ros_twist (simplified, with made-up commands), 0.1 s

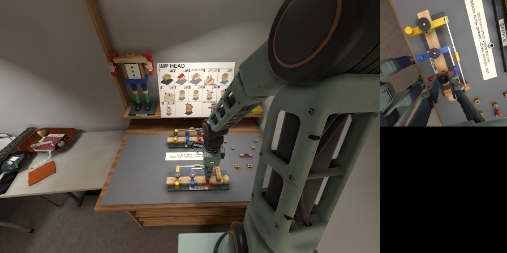R 343 46 984, 0 0 -100, 100 -6 0, 25. Base. Camera 3 134 1587, 73 -2 -68, -2 -100 0

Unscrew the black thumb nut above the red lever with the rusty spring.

twist: {linear: {x: 0.006, y: 0.001, z: 0.001}, angular: {x: 0.02, y: 0.01, z: 2.24}}
gripper: {position: 0.000}
cmd_vel: {linear: {x: 0.000, y: 0.000}, angular: {z: 0.00}}
